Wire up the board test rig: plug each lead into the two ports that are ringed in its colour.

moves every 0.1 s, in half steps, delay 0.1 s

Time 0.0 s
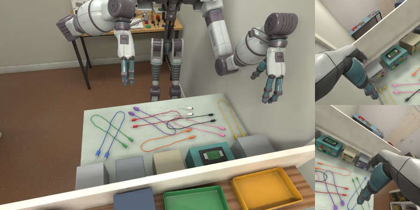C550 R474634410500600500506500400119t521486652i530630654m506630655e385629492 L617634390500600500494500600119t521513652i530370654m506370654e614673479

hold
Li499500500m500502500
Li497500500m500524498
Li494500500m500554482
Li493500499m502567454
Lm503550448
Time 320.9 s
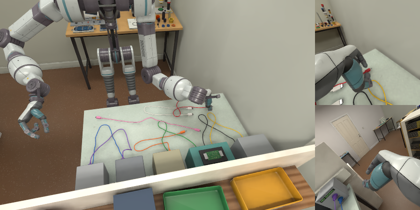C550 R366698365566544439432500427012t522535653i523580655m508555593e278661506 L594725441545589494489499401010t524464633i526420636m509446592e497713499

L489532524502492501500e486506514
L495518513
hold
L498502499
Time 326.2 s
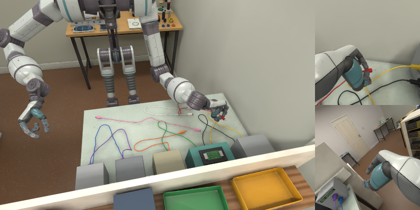C550 R366698365566544439432500427012t522535653i523580655m508555593e278661506 L605716409543588478428519433000t523457633i527430636m509444579e512711501

L515488442502536494500e551490519
L515490442502538494500
L514492439502538494500
L516492440501536492500
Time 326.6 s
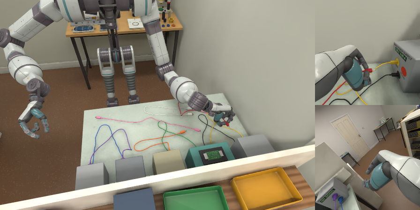C550 R367698366566544439432500427012t522535653i523580655m508555593e278661506 L608714396541586470415524453000t523457633i527430636m509444579e522708503

L517498438499536491500
L516506440498534493500
L515512442498528495500e533486502
L512516451499518497500
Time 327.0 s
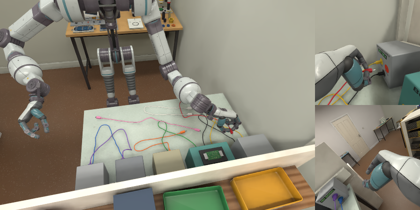C550 R366698365566544439432500427012t522535653i523580655m508555593e278661506 L611714384537585462408529474000t523457633i527430636m509444579e528706504

L510516461
L505512476
Lt505482491i504519488
Lt504485493i503515490m500499498
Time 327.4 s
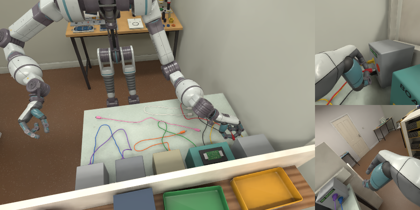C550 R366698365566544439432500427012t522535653i523580655m508555593e278661506 L613717377536584460407530479000t523457633i527430636m509444579e531704501

Lt504489495i503512493
L500500500t502492496i500510494
hold
Lm500500501
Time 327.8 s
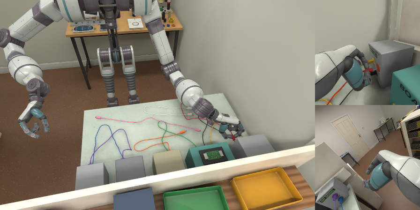C550 R366698366566544439432500427012t522535653i523580655m508555593e278661506 L613716377536584460407530479000t524457633i528431636m509443577e531704501

hold
hold
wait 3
L500500496498492499500
L500498494496484499500
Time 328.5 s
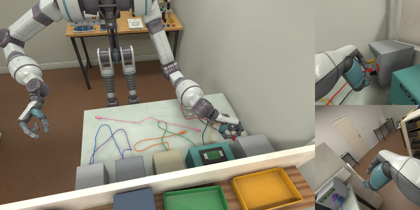C550 R366698365566544439432500427012t522535653i523580655m508555593e278661506 L613716377536584460407530479000t524458633i527431636m509443578e531704501

L499498491496478499500t503489496i502510494m500501501
L500500494498478499500t503491497i502509495
L499500491498486499500t503489496i502510494
L503500493500494500500t502490496
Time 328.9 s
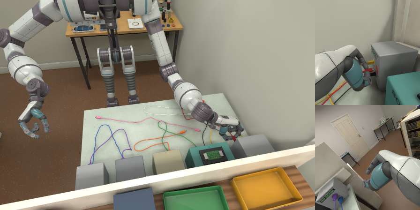C550 R366698365566544439432500427012t522535653i523580655m508555593e278661506 L613716375542583463411530466000t525458633i527431636m509444579e527703494

L503500493i502509495
L503498493
L500502494i502510494
Lt503487495i502512493
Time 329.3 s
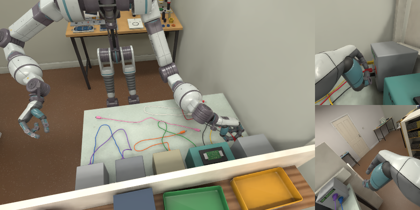C550 R366698366566544439432500427012t522535653i523580655m508555593e278661506 L613716374542583464411530464000t524457633i528431636m509444579e527702491

Lt503485493i502514491
Lt504483492i503516490
Lt504481491i504518489
Lt504479489i504520487
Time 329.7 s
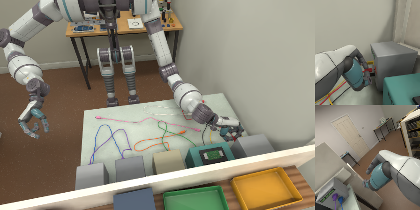C550 R366698366566544439432500427012t522535653i523580655m508555593e278661506 L613716374542583464411530464000t524457633i527430636m509444579e527702491

L500502494
hold
hold
L498506495
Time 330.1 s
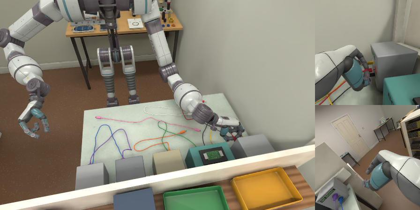C550 R366698366566544439432500427012t522535653i523580655m508555593e278661506 L614716374542583464411530464000t524457632i528430636m509444579e527702491

L496508494t505479489i504521485
L495508490i504522485
L498504489t506478489
L500500487
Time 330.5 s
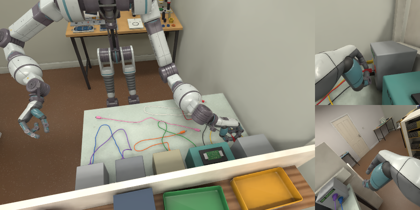C550 R366698366566544439432500427012t522535653i523580655m508555593e278661506 L613717373542583464411530464000t523457633i527430636m509444579e527702491

hold
Lt503479489i504520487m500499499
Lt502483492i504517490m500499498
Lt501487494i502513493
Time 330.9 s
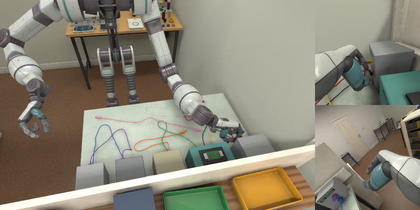C550 R366698365566544439432500427012t522535653i523580655m508555593e278661506 L613717372542583464411530465000t524457633i527430636m509444578e527701490

Lt501489495i502512494
Lm500500501
hold
L501500498
L500502494
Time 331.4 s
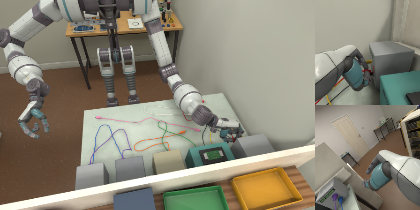C550 R366698365566544439432500427012t522535653i523580655m508555593e278661506 L613717372542583464411530465000t523457633i527430636m509443578e527701490

L502502490
L501502485t503486494i503515492
L503500486t503484492i503517490m500501501
L502500488t504481491i504519488
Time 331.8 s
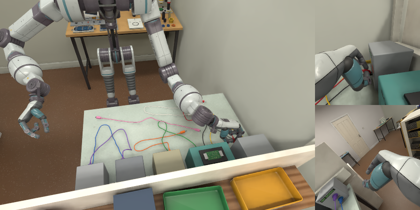C550 R366698366566544439432500427012t522535653i523580655m508555593e278661506 L613717371542583464411530465000t523457633i527430636m509443578e527700489

L502502490t505479489i504521486
L502502490
L501502492
L500500494t506476487i505523484
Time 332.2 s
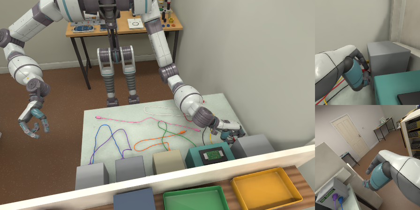C550 R366698366566544439432500427012t522535653i523580655m508555593e278661506 L614717369542583464411530465000t521457633i528431637m509444578e527700487

L500500496t506475486i505524483
hold
hold
hold
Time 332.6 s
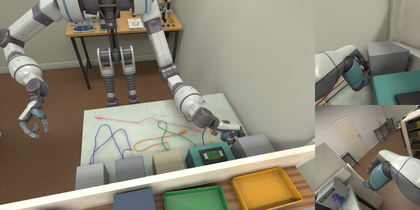C550 R366698366566544439432500427012t522535653i523580655m508555593e278661506 L614717368542583464411530465000t521456633i527431637m509444579e527699486

hold
Lt507477487i505524483
Lt507479489i505522485
Lt506482491i503519487m500499499
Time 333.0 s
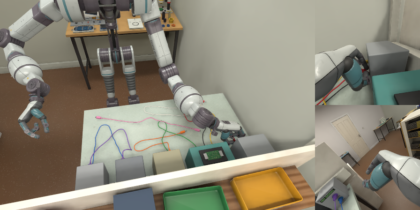C550 R366698365566544439432500427012t522535653i523580655m508555593e278661506 L614717368542583464411530465000t520456633i527431638m509444579e527699486

Lt506486494i503516491m500499498
Lt505489495i502513492
Lt505486494i502515491m500501500
Lt504486494
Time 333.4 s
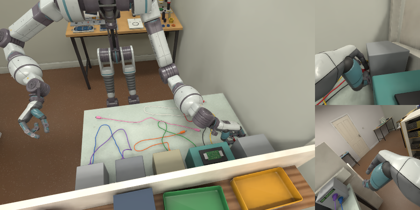C550 R366698366566544439432500427012t522535653i523580655m508555593e278661506 L614717368542583464411530465000t521456633i528431638m509443577e527699486

Lt504488495i503513492
Lm500500501
L499500504t504489495i502512492
L496500511t504488495i502513492
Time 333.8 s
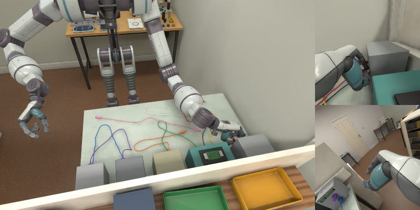C550 R366698365566544439432500427012t522535653i523580655m508555593e278661506 L614717368542583464411530465000t522456634i528431638m509444578e527699486

L491504518t503490496i501511493
L485506524t503490496
L479512526499502504500t502491496i501510494e495518530
L477518528498504512500e496518535
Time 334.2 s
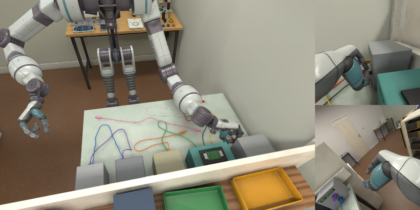C550 R366698365566544439432500427012t522535653i523580655m508555593e278661506 L612718371542583464411530465000t522457634i527431638m509444578e526701489

L477526528497506518500
L476530525496508522500
L476534523496508522500
L479536522494508521500
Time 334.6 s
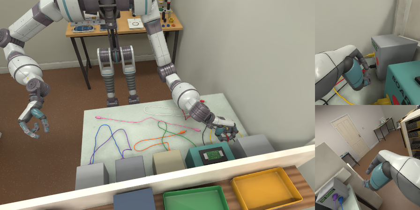C550 R366698365566544439432500427012t522535653i523580655m508555593e278661506 L607722377532586460407519468000t523457634i527431638m509444578e524705496

L482538521494508521500
L486538520494508521500
L490536522496508516500
L490532522499504508500
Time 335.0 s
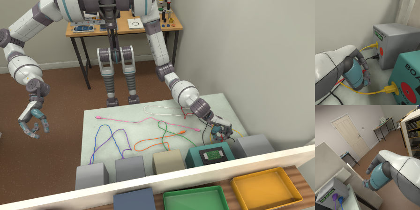C550 R366698365566544439432500427012t522535653i523580655m508555593e278661506 L602730381517588456404504472000t523457634i527431638m509444578e521708502

L492528522
L493522519
L495516513t501495498i501505497
L497514507t499500500i500500501
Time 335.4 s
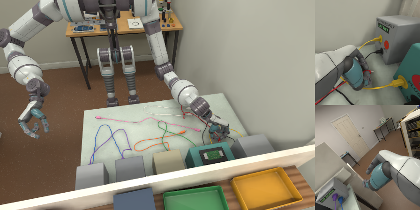C550 R366698366566544439432500427012t522535653i523580655m508555593e278661506 L601735385513588455403501474000t524457634i527431638m509444578e520710507

Li500499500
Lt499501500
Lt499501500i500499499
Lt500502500
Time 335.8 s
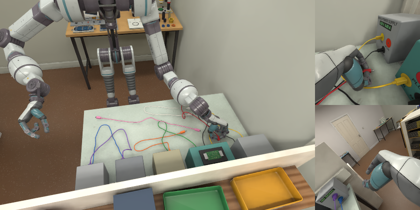C550 R366698366566544439432500427012t522535653i523580655m508555593e278661506 L600737386512588455403500474001t523458634i527429638m509444578e519711508

Lt500505500i499495499m500500501
Lt501509500i499490498m500501506
Lt501512501i499489498m500501507
Lt501510501i499494499m500500507
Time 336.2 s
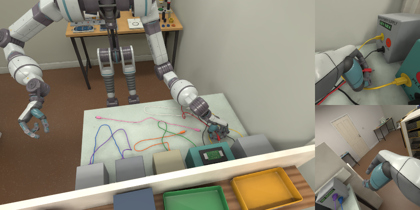C550 R366698365566544439432500427012t522535653i523580655m508555593e278661506 L600737386513588455403500474007t523462634i527425637m509444580e519711508

Lt501506499i500499500m500500508
Lm500500507
Lt500497499m500501506
hold
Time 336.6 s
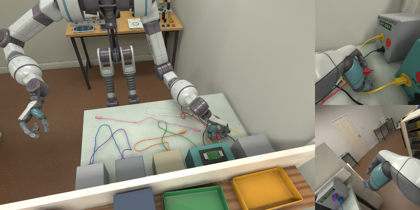C550 R366698365566544439432500427012t522535653i523580655m508555593e278661506 L600737386513588455403500474018t525471633i526419636m509445590e519710507

Lt500496500
Lt500495500
Lt500497499i500504498m500500499
Lt500492497i501509496m500500496
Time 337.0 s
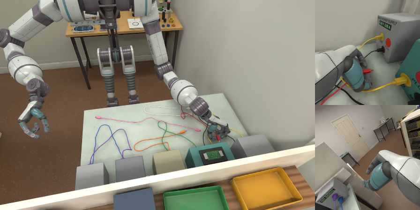C550 R366698365566544439432500427012t522535653i523580655m508555593e278661506 L600737386513588455403501474013t525467633i526419636m509446593e519710507

Lt500499500i499500500m500499500
Li499497501m500500501
Li499495502
Lm500500501
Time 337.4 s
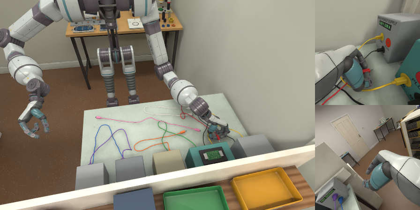C550 R366698365566544439432500427012t522535653i523580655m508555593e278661506 L600737386513588455403501474008t525463632i526422635m509446592e519710507

hold
hold
hold
hold
L499500504499504502500
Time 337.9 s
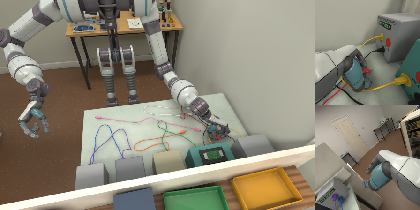C550 R366698365566544439432500427012t522535653i523580655m508555593e278661506 L600737386513588455403501474010t525464633i526420635m509446593e519710507

L498502506502508501500
L499502508502510501500
L498502506502510501500
L500504504
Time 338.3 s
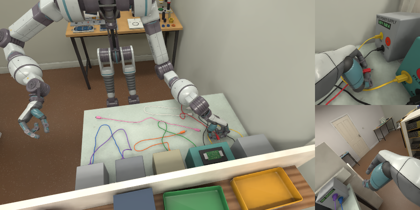C550 R366698365566544439432500427012t522535653i523580655m508555593e278661506 L600737387510589455402500479010t525464633i526420635m509446593e520711509

L499506502
L499506502t499500500
Lt499498500i500501500
Lt499495501i501505501
Lt499496501
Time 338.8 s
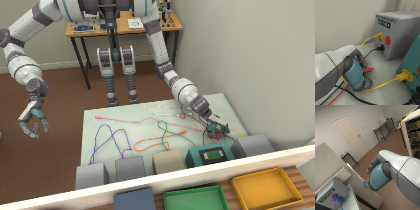C550 R366698365566544439432500427012t522535653i523580655m508555593e278661506 L599737387509589455402500481010t525463633i526421635m509446593e521711511

Li500505500
Lt499498500i500505500
L503506499t499498500i500505500
Lt499497500i501505500
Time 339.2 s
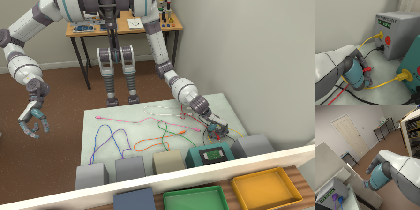C550 R366698366566544439432500427012t522535653i523580655m508555593e278661506 L599737387509589455402500481003t525460633i527427636m509446593e521711511

Lt499501500i500501499
Lt500497499i501503498m500500499
Lt500494498i501506497m500501496
Lt500493498i501507497
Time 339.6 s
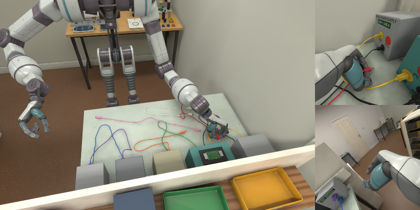C550 R366698366566544439432500427012t522535653i523580655m508555593e278661506 L600737387509589455402500481001t525459632i527429635m509445592e521711511

Lm500500496
Lt500493498i501506497m500500496
Lm500500496
Lm500500496
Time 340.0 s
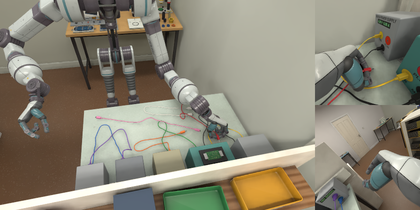C550 R366698366566544439432500427012t522535653i523580655m508555593e278661506 L599737387509589455402500481000t525459632i527431635m509446587e521711511

hold
L502496501t500488495i502511494m500500496e509498504
L502480501t502481492i504517490
L503460499500502496500t503481491i504518489m500500496
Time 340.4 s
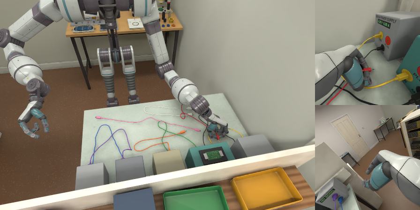C550 R366698365566544439432500427012t522535653i523580655m508555593e278661506 L600737387509589456402500481000t524457632i527431635m509446583e521711511

L503446499499504487500t503486494i503515492m500500497
L506444500497506480500t502490496i502511494m500500497
L513446499494506476500m500499498
R500500500 L523448496493506474500t502491497i502510495
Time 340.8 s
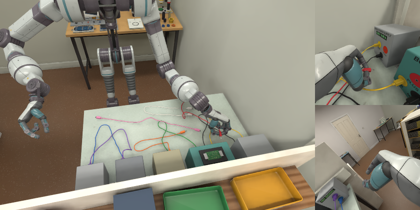C550 R366698365566544439432500427012t522535653i523580655m508555593e278661506 L601726387516587454402509483000t523457632i527431635m509446579e523710512

L530452494493506474500e525496520
L534460489492504476500t502490496i502511494m500499500e526494516
L537466482489504477500
L534480472489504477500t502491496i501510495
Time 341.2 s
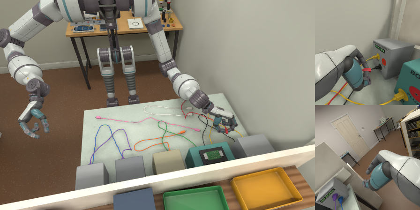C550 R366698365566544439432500427012t522535653i523580655m508555593e278661506 L608717385529581449404526486000t523457632i527431635m509444578e528710516

L527500461489504479500t503490496i502511494
L520512458491502484500t503488495i503513493
L512514462t503486493i503515491
L505512474t503483492i503516490
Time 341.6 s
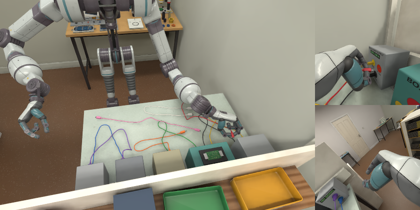C550 R366698365566544439432500427012t522535653i523580655m508555593e278661506 L613716378538573443408537486000t523457632i529431636m509444578e529708513

L502508488t503487494i500513492m500500499
Lt503491497i500510495
L500500500
Lt503491496i502509495
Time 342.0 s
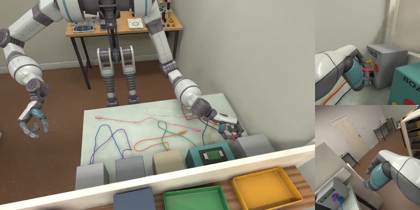C550 R366698365566544439432500427012t522535653i523580655m508555593e278661506 L614717375538573443408537486000t523457633i528431636m509444578e529708510

Lm500500501
hold
hold
L499500497491494496500e491502495
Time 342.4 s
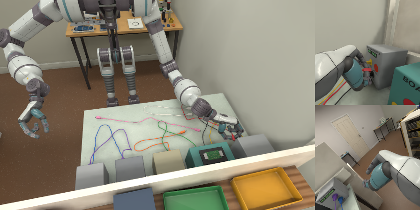C550 R366698365566544439432500427012t522535653i523580655m508555593e278661506 L614717375538573443408537486000t523457632i528431636m509444578e529708510

L500500494482486496500
L499502491478484496500t503490496i502510494
L501500492479484499500
L500500496485488499500t503491496
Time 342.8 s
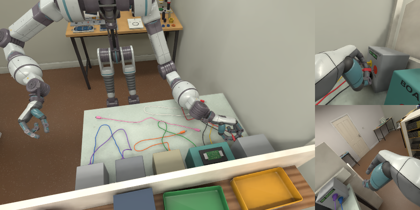C550 R366698365566544439432500427012t522535653i523580655m508555593e278661506 L614717374544565439411537474000t523457632i528431636m509444578e525708508

Li501509495
L500500500
hold
hold
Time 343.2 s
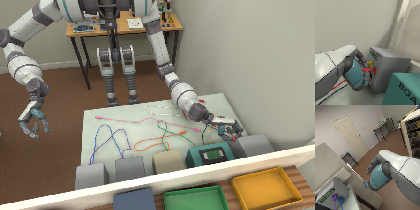C550 R366698365566544439432500427012t522535653i523580655m508555593e278661506 L614717373547562438412536469000t523457632i529431636m509444578e522709505

L502502501
L506504500
L507504498
L505502493
L501500492
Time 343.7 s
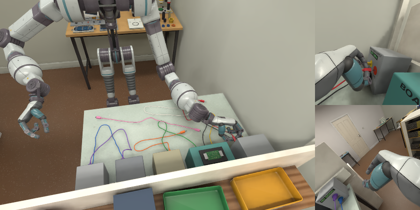C550 R366698365566544439432500427012t522535653i523580655m508555593e278661506 L615717373547562438412536469000t523457632i529431636m509444578e523709505

L501500492
hold
L501502496t503489496i501510494
L501502496t503487495i501512493
